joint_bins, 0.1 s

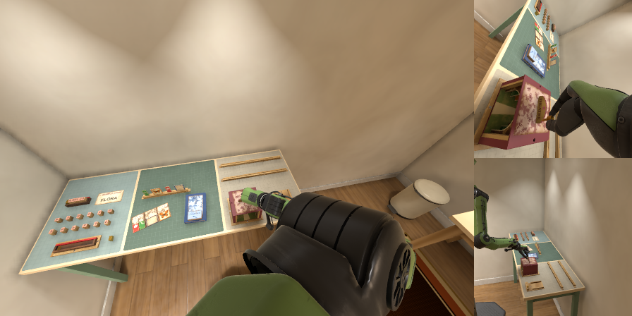R joints -34 37 110 -29 -4, 341 -366 158, 27 -47 -84, 88 47 2, 1, tips 15 36 124, 16 58 125, 7 45 62, -10 42 56. Torso joints 934. Base. Head -43 49. Camera 106 -54 886, 48 -45 -76, -68 -73 0

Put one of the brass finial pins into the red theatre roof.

139 112 128 116 123 0 128 128 128 128 128 128 128 128 128 128 128 128 128 128 128 128 128 128
